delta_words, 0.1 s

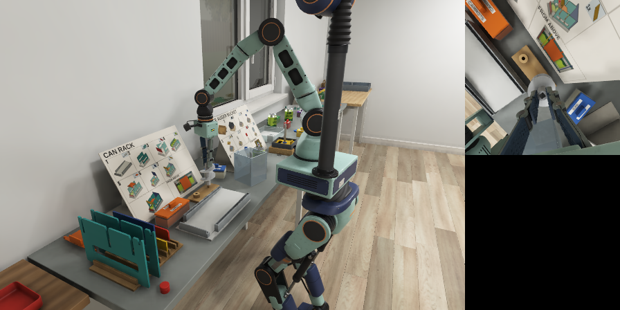R -117 482 1197, 0 100 0, -66 0 75, 19. Base. Camera 620, -1 35 94, 100 2 0

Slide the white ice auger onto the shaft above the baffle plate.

R right 1 up 27 away 1 tipaway 0 close 18 B500500500
